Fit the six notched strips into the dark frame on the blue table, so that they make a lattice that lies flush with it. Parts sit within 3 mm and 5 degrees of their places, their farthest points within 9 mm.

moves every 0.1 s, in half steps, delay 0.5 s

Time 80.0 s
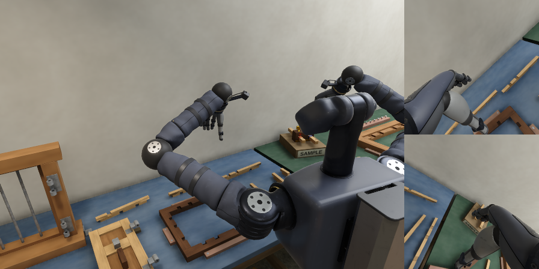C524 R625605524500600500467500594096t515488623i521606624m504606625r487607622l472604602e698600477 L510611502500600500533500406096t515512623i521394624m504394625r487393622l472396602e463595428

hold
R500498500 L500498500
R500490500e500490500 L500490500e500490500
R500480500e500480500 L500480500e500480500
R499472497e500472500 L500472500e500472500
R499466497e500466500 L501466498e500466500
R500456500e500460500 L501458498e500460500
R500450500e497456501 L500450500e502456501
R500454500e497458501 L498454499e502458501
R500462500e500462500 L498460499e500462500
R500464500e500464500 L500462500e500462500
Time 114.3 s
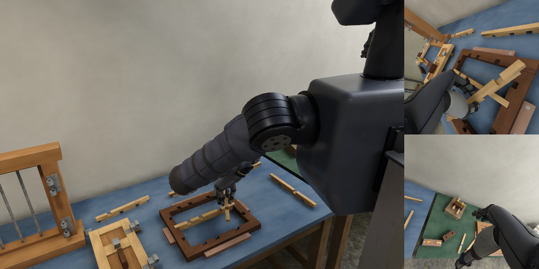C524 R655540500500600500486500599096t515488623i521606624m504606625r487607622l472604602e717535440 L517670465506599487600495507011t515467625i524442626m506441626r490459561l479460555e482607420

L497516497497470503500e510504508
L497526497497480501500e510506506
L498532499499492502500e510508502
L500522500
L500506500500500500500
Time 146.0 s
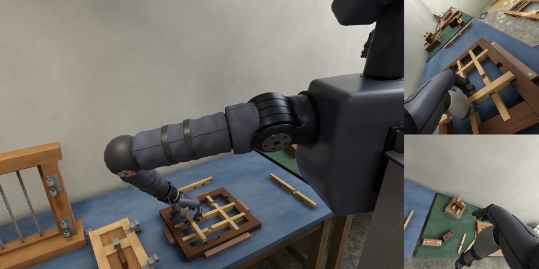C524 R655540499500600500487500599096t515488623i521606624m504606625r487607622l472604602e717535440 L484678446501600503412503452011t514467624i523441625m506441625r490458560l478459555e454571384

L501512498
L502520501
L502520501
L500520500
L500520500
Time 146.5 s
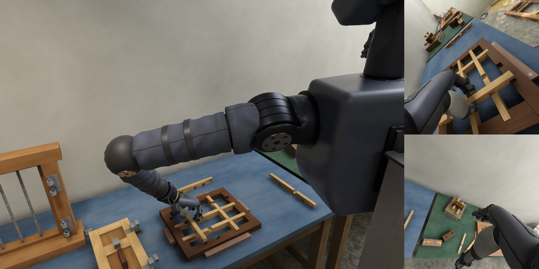C524 R655540499500600500486500599096t515488623i521606624m504606625r487607622l472604602e717535440 L484678446502600503413504452011t515467624i523441625m506441625r490458560l478459555e455572384

L500516500
hold
L500506500
hold
hold
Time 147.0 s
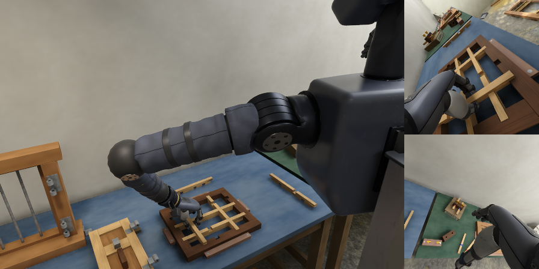C524 R655540499500600500486500599096t515488623i521606624m504606625r487607622l472604602e717535440 L484683446502600503413504452011t515467624i523441625m506441625r490458560l478459555e455575386

Lt500496499m500502499
Lt500499500i500501500m500501500
Lt500501500i500499500m500499500
Lt500502500i500498500m500498500
Lt500503500i500496500m500496500
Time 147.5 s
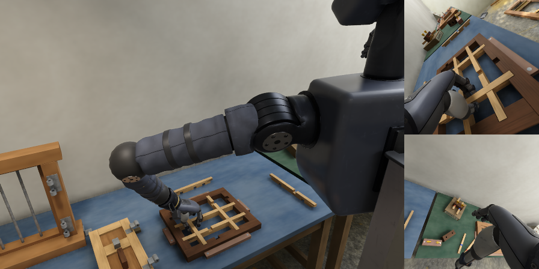C524 R655540499500600500487500599096t515488623i521606624m504606625r487607622l472604602e717535440 L484684446502600503413504452013t515469625i523441625m506441625r490458560l478459555e456576386

Lt500504500i500496500m500496500
Lt500502500i500496500m500496500r500500501l500500501
Lr500501503l500500502
L500496500r500502503
L500484500r500501503l500500502
L500466500t500503500i500496500m500496500r500500502
L502448501t500504500i500495500m500495500r500500502
L507436503r500500502l500501501
L536444517
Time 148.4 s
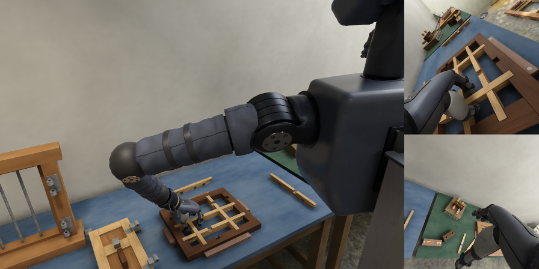C524 R655540499500600500487500599096t515488623i521606624m504606625r487607622l472604602e717535440 L484684446502600503413504452021t515472624i523436625m506435625r490459562l478459556e456576386

L564460535l501501502
L581480546498502499500l501500501
L588494549l501500501
L592500551497500501500e508532553
L592500551
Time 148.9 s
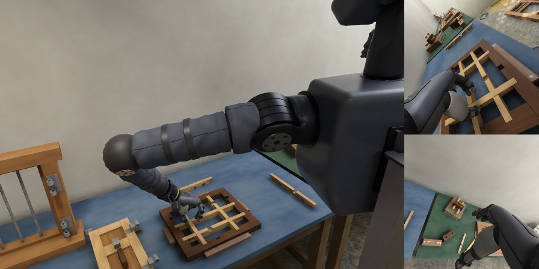C524 R655540499500600500486500599096t515488623i521606624m504606625r487607622l472604602e717535440 L486672447502600503413503452030t514475624i523431625m506431625r490460566l478460558e454568383

L590500550
L591500546
L591500548
L591502548
L590502550499500502500
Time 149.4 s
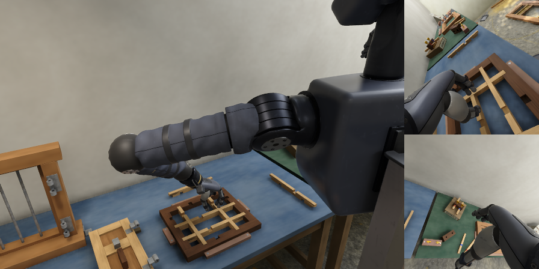C524 R655540499500600500487500599096t515488623i521606624m504606625r487607622l472604602e716535440 L509668459502600502412502452030t514476624i523430625m506430625r490460566l479460560e456575395

L590500550
L590498550e547532569
L589500547
L591500548500500500500
L591500548
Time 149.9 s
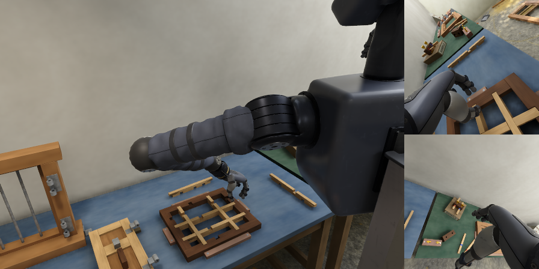C524 R655540499500600500487500599096t515488623i521606624m504606625r487607622l472604602e716535440 L535669472501600502412502453030t514476624i523430625m506430625r490460566l479460560e465587412

L590500550
L590500550500500500500
L590500550
L588500549499500502500
L585500546e582504549
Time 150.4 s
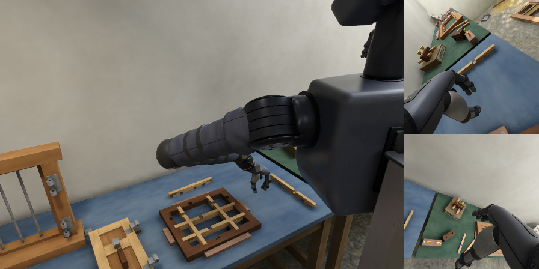C524 R655540499500600500487500599096t515488623i521606624m504606625r487607622l472604602e716535440 L560669485501600501412501453030t514476624i523430625m506430625r490460566l479460560e480596430

L577504540e577502540
L550514527e556506523
L523524512
L507518503
hold
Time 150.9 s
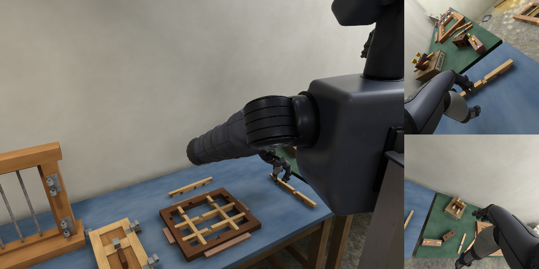C524 R655540499500600500487500599096t515488623i521606624m504606625r487607622l472604602e716535440 L585669499500600500412500453030t514476624i523430625m506430625r490460566l479460560e503600445

hold
hold
L500510500
L500524500
L500538500
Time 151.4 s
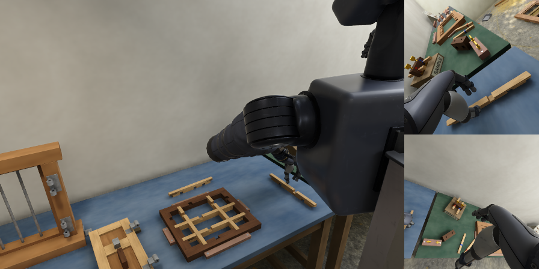C524 R655540499500600500487500599096t515488623i521606624m504606625r487607622l472604602e716535440 L595673504500600500412500453030t514476624i523430625m506430625r490460566l479460560e512602448

L500544500
L499538497
L498528499
L500514500
hold
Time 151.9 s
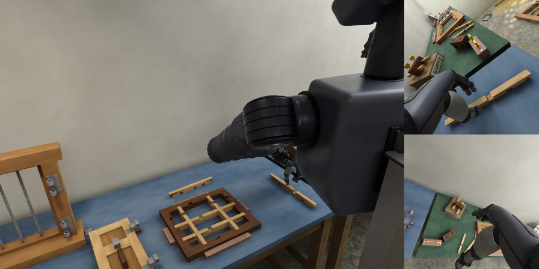C524 R655540499500600500486500599096t515488623i521606624m504606625r487607622l472604602e716535440 L594676504500600500412500453030t514476624i523430625m506430625r490460566l479460560e514604447

hold
L500500500t501495500i500505500m500505500
hold
Lt500495500i500505500m500505500
Lt500496500i500505500m500505500
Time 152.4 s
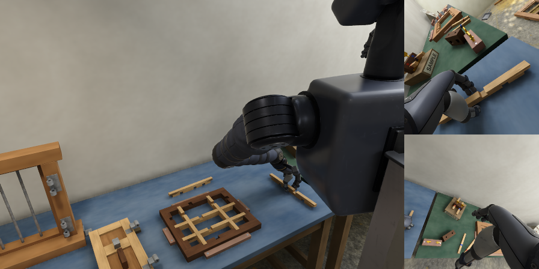C524 R655540499500600500486500599096t515488623i521606624m504606625r487607622l472604602e716535440 L594684503500600500412500453030t514476624i523430625m506430625r490460566l479460560e517606446

Lt500496500i500505500m500505500
Lt500496500i500505500m500505500
Lt500496500i500505500m500505500
Lt499500500i500505500m500506500
Lt500497499i500501499m500501499
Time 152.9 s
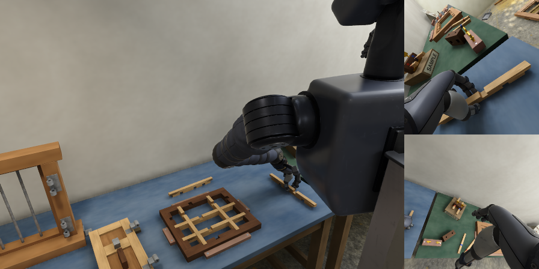C524 R655540499500600500486500599096t515488623i521606624m504606625r487607622l472604602e716535440 L594684504500600500412500453019t515470624i523436625m506436625r490460566l479460560e517606446

Lt501494498i500501499m500501498r500500498l500500498
Lt501491498i500502499m500502498r500500497
Lm500503499l500500497
Lt500494499r500500497
hold
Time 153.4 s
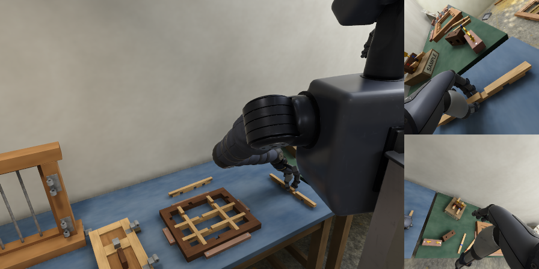C524 R655540499500600500486500599096t515488623i521606624m504606625r487607622l472604602e716535440 L595684504500600500412500453012t515469625i524442626m506442626r490460566l479460560e517606446

hold
L500486500r500499498l500499499
L500472500
L499454502
L498444499
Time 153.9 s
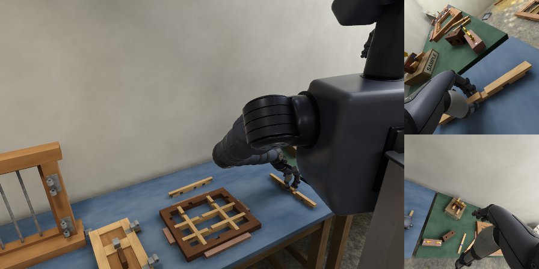C524 R655540499500600500486500599096t515488623i521606624m504606625r487607622l472604602e716535440 L594684504500600500412500453011t515467625i524441626m506441626r490460562l479460556e517606446

L498450499
L500464500e487482510
L500482500e493486508
L500494500498500499500
hold
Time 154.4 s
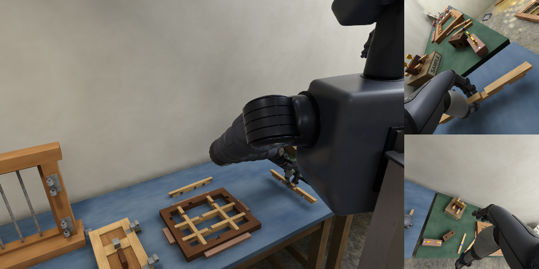C524 R655540499500600500486500599096t515488623i521606624m504606625r487607622l472604602e716535440 L594675504500600500412500453011t515467625i524441626m506441626r490459561l479459555e513603447

hold
L487498495500506500500
L471498490500512500500
L450500484500520500500
L433500479500528500500
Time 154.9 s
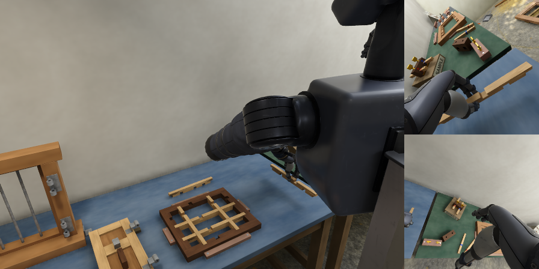C524 R655540499500600500487500599096t515488623i521606624m504606625r487607622l472604602e716535440 L594670504500600500412500453011t515467625i524441626m506441626r490459561l479459555e511600448

L423500477500534500500
L419498476500536500500t501494498i499504499
L418500473500536500500
L418500473500538500500
L418500473500538500500
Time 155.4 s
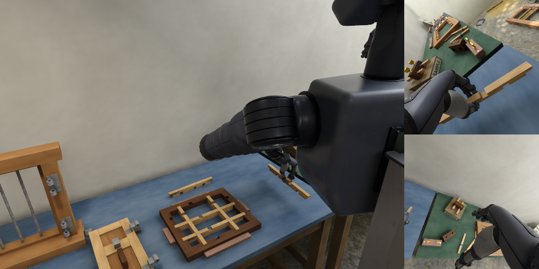C524 R655540499500600500486500599096t515488623i521606624m504606625r487607622l472604602e716535440 L584670500500600500406500466011t515467625i524441626m506441626r490459561l479459555e503599446

L418500473500536500500e466486482
L417500475500536500500
L417500475500536500500
L418500473497536501500
L417500475499538502500
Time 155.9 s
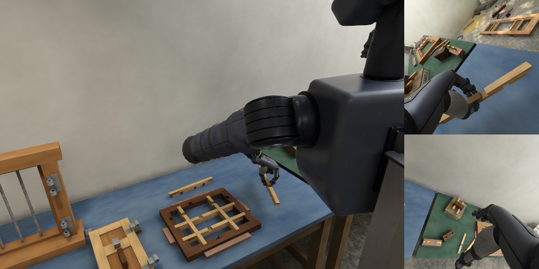C524 R655540499500600500486500599096t515488623i521606624m504606625r487607622l472604602e716535440 L562670494500600500400500500011t515467624i524442626m506441626r490459561l479459555e490597439

L419498476500538500500
L420500474500536500500e480482492
L417500475499536502500
L417500475499536502500
L418500473500536500500
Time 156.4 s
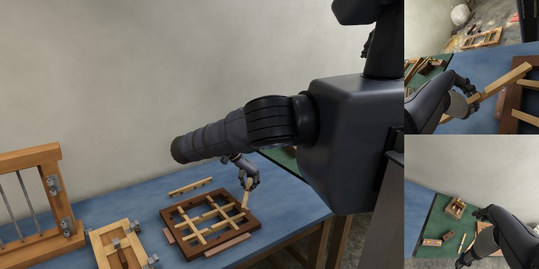C524 R655540499500600500487500599096t515488623i521606624m504606625r487607622l472604602e717535440 L539670487500600500406500534011t515467624i524442626m506441626r490459561l479459555e483594434

L418500473500536500500
L417500475499536502500
L419500476499536502500
L424508475499534502500e490486498
L436516478500530500500
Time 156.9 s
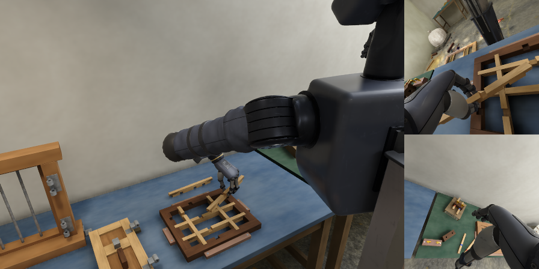C524 R655540499500600500487500599096t515488623i521606624m504606625r487607622l472604602e717535440 L516670480500600500423500564011t515467624i524442626m506441626r490459561l479459555e478590431

L458526487500520500500
L481532492
L496522498499502502500
hold
hold
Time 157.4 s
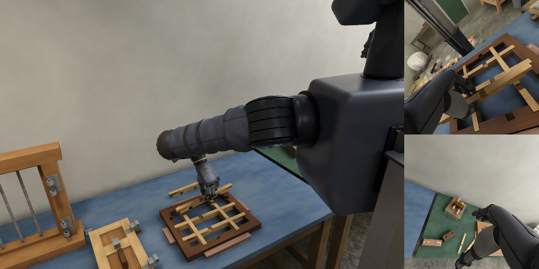C524 R655540499500600500486500599096t515488623i521606624m504606625r487607622l472604602e717535440 L495672474500600500448500585011t515467624i524442626m506441626r490459561l479459555e475587429

hold
L502502496498500499500
L502506494496500500500
hold
hold
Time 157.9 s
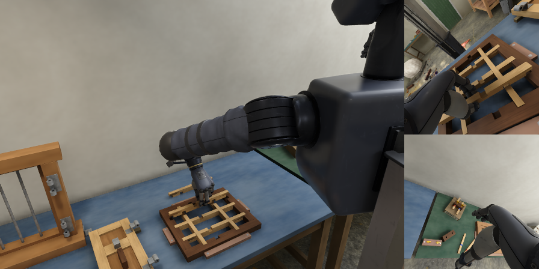C524 R655540499500600500486500599096t515488623i521606624m504606625r487607622l472604602e717535440 L492676473499600500451500587011t515467624i524442626m506441626r490459561l479459555e476589430

Lt502494499
hold
hold
L500500500
L500504500
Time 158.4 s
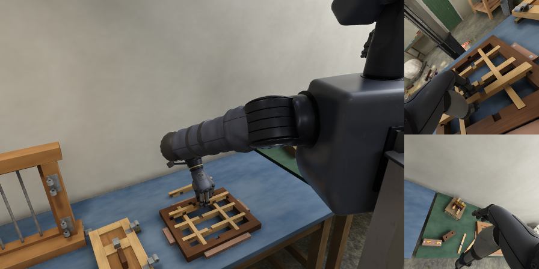C524 R655540499500600500486500599096t515488623i521606624m504606625r487607622l472604602e717535440 L492677472499600498451501587011t515467624i524442626m506441626r490459561l479459555e477590431

L500512500
L500520500
L500520500
L500520500
L501520498
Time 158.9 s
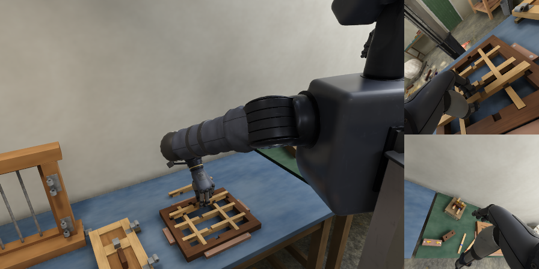C524 R655540499500600500486500599096t515488623i521606624m504606625r487607622l472604602e717535440 L492677472499600498451501587011t516467625i524441626m506441625r490459561l479459555e477590431

L501520498
hold
L498512499
Lt499494498m500501500
hold
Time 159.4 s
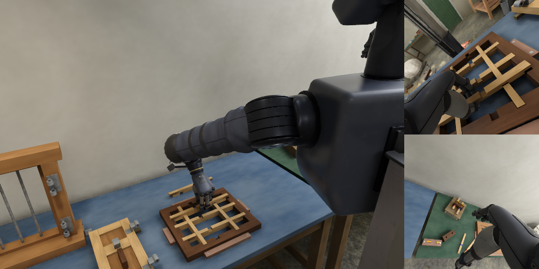C524 R655540499500600500486500599096t515488623i521606624m504606625r487607622l472604602e717535440 L493682472499600498451501587011t516467625i524442626m506442625r490459561l479459555e480593432

hold
L499508497498506499500
L500510496498510499500
L499510497
L500508500500500500500
L500508500
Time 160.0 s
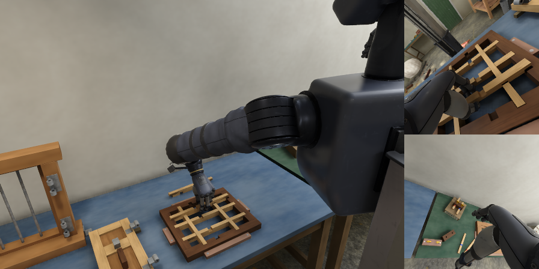C524 R655540499500600500487500599096t515488623i521606624m504606625r487607622l472604602e717535440 L493683472499600498451501587011t516467624i524442626m506442625r490459561l479459555e481593432

L499508497
hold
hold
hold
hold
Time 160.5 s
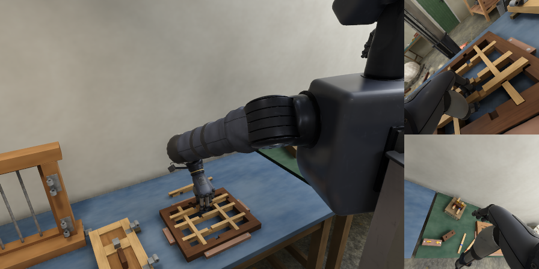C524 R655540499500600500487500599096t515488623i521606624m504606625r487607622l472604602e717535440 L493683472499600498454502589011t516467624i524442626m506442625r490459561l479459555e481593433

L500510496500506500500
L499510493500510500500
L499510497
L499510502498500499500
hold
L499508497
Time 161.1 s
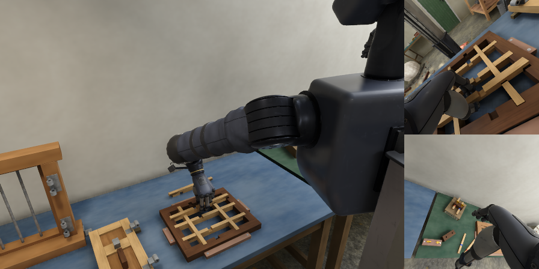C524 R655540499500600500486500599096t515488623i521606624m504606625r487607622l472604602e717535440 L493683472499600498454501589011t516467624i524442626m506442625r490459561l479459555e481593433

Lt498494499
L499508497500502500500
hold
hold
Lt499497499i500502499
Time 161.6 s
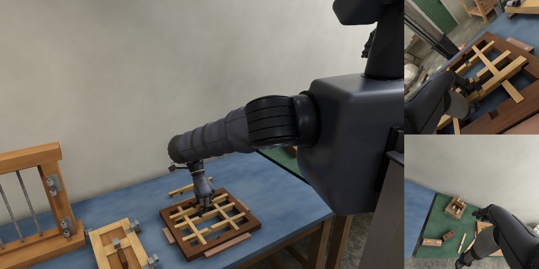C524 R655540499500600500486500599096t515488623i521606624m504606625r487607622l472604602e717535440 L493683472499600498457502590011t516468624i524442626m506442625r490459561l479459555e482594433

Lt500500499i500500501m500501500
Lt500501500i500498500m500498500
Lt500503500i500497500m500497500
Lt500504500i500496499m500495500
Li500496500m500496500
Lt500501500i500496500m500496500r500500502l500500501
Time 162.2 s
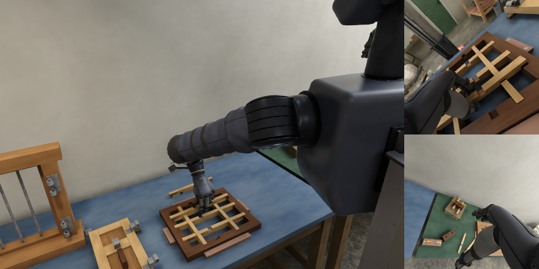C524 R655540499500600500487500599096t515488623i521606624m504606625r487607622l472604602e717535440 L493683472499600498457501590011t516468625i524442625m506442625r490459561l479459555e482594433

Ll500500502
Lm500496501
Lr500500502
Lm500496501l500501501
Lm500496501
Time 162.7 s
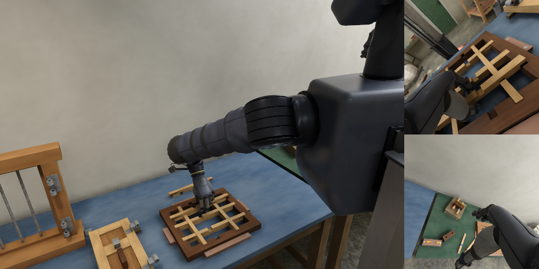C524 R655540499500600500486500599096t515488623i521606624m504606625r487607622l472604602e717535440 L492684472499600498458502591020t515472624i524437626m506438625r490459561l479459555e482594433

hold
L500494500500498500500m500496501
L499484502m500495501
L500478506503496499500
L504478510503496499500m500501500
L519484517502496501500r500501501l501500501
L542492528e519496523
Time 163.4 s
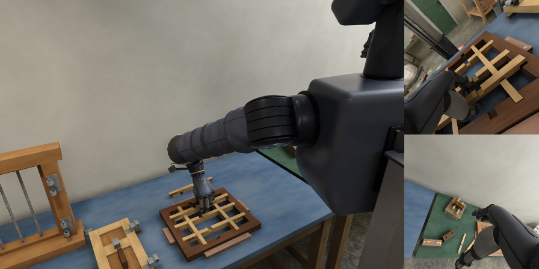C524 R655540500500600500486500599096t515488623i521606624m504606625r487607622l472604602e717535440 L492684472499600497457502590022t515472624i524435626m506436625r490459564l478460558e482594433

L558498537500498500500m500501500r500500502
L565500542501498498500
L568500541501498498500l500501501
L566500540502496501500t499500500
L555500534
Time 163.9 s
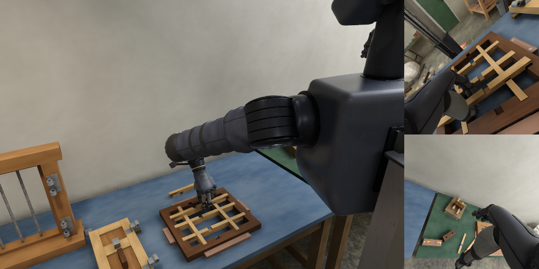C524 R655540499500600500486500599096t515488623i521606624m504606625r487607622l472604602e717535440 L497679476499600499454501589023t515472624i524435626m506434626r491460565l479460559e482592435

L543500522
L527500509
L515500495
L506500490
L500500494501500498500
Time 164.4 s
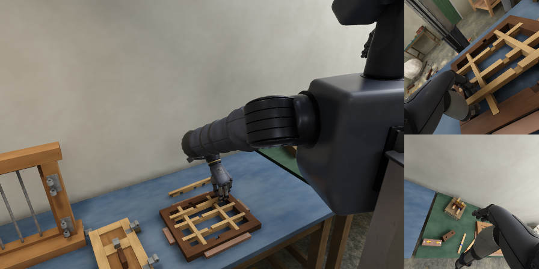C524 R655540499500600500487500599096t515488623i521606624m504606625r487607622l472604602e717535440 L515679487499600500452500588022t515472624i524435626m506435626r491459566l479461560e494594444

hold
L500500500
hold
L500494500
L496482498
